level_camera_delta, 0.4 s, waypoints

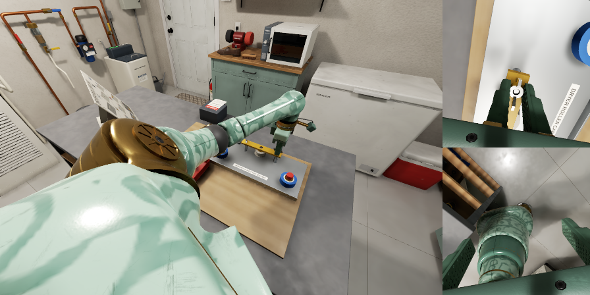R 368 412 -94, 0 100 0, 44 0 -90, 110. L 231 492 520, 1 100 -1, -49 0 -87, 16. Base. Head 64 42. Camera 575, 0 67 74, 100 0 0

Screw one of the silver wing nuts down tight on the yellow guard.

R500500501 L500502501500501500528 B500500500
